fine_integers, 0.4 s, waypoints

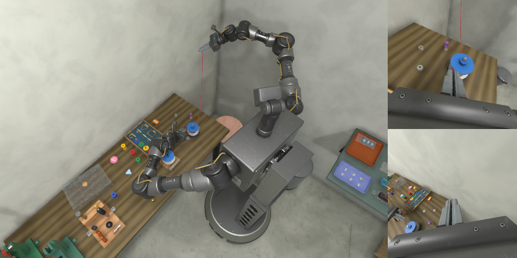R 725 -270 409, 58 62 -53, 74 -68 1, 3. L 502 105 113, 29 -74 -61, -93 -37 0, 3. Base. Camera -152 558 1392, 41 -34 -85, -68 -74 -3
72524,-27027,40948,-22430,-9923,-12502,278,50212,10502,11255,20219,-13748,9870,305,0,0,0

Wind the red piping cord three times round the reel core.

73330,-24731,37925,-22372,-9982,-12480,598,56735,4262,11228,20387,-13738,9888,622,-1,0,5
